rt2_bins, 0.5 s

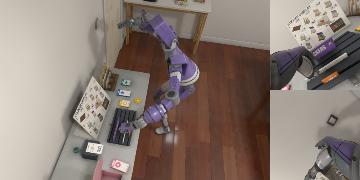R 458 -152 531, 58 81 6, 79 -54 -29, 96, tips 15 -12 123, 21 106 124, 4 106 125, -13 107 122. L 503 581 73, 6 -2 -100, -96 27 -6, 18, tips 15 -30 125, 24 -63 125, 6 -63 125, -10 -40 66. Base. Camera 604 1532 1675, -11 -65 -76, -99 11 5

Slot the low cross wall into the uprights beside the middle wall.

0 128 128 128 128 128 128 0 128 128 128 128 128 128 128 128 128 128 128 128 128 129 118 128 128 128 207 128 128 128 128 128 128 128 128 128 128 128 128 128 128 128
